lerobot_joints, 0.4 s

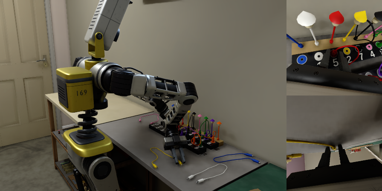R joints 77 13 -134 82 88 -97 6, 330 -249 15, -29 -77 -57, 93 -36 0, 25. L joints 64 28 -95 81 31 -40 59, 585 79 47, 63 -25 -74, -37 -93 0, 25. Torso joints 473. Base. Camera -415 -1078 643, 53 81 -27, 84 -55 -1
{"right_j1.pos": 77.5, "right_j2.pos": 12.7, "right_j3.pos": -134.4, "right_j4.pos": 82.0, "right_j5.pos": 88.5, "right_j6.pos": -97.0, "right_j7.pos": 6.4, "right_grip.pos": 22, "left_j1.pos": 64.0, "left_j2.pos": 28.3, "left_j3.pos": -94.9, "left_j4.pos": 80.8, "left_j5.pos": 31.0, "left_j6.pos": -39.9, "left_j7.pos": 58.9, "left_grip.pos": 23, "t1.pos": 473.3, "forward.pos": 0.0, "left.pos": 0.0, "turn_left.pos": 0.0}

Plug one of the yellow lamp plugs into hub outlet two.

{"right_j1.pos": 77.2, "right_j2.pos": 12.6, "right_j3.pos": -134.4, "right_j4.pos": 81.6, "right_j5.pos": 88.4, "right_j6.pos": -96.9, "right_j7.pos": 6.3, "right_grip.pos": 0, "left_j1.pos": 64.0, "left_j2.pos": 28.3, "left_j3.pos": -94.9, "left_j4.pos": 80.7, "left_j5.pos": 31.1, "left_j6.pos": -39.9, "left_j7.pos": 58.9, "left_grip.pos": 23, "t1.pos": 473.0, "forward.pos": 0.0, "left.pos": -0.1, "turn_left.pos": 0.0}
